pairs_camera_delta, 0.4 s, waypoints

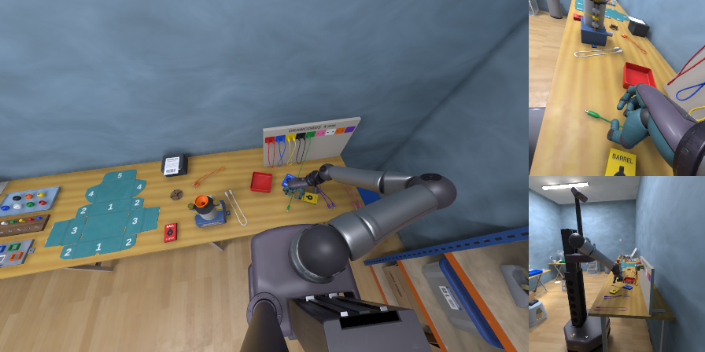R 146 110 928, -12 75 65, -93 -31 19, 10, tips 17 29 107, 18 65 108, 7 44 74, -10 40 66, -21 39 59. Base. Camera 901, 0 -51 -86

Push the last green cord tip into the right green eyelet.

position x=-4 y=+20 z=+8 rotation rx=+0.1 ry=+0.2 rz=+0.0 grip=-3 thumb thumb_x=+0 thumb_y=+3 thumb_z=+0 index index_x=+0 index_y=-2 index_z=+0 middle middle_x=+0 middle_y=+0 middle_z=+0 ring ring_x=+0 ring_y=+0 ring_z=+0 little little_x=+0 little_y=+0 little_z=+0 | base forward=+0 left=+0 turn_left=+0.0
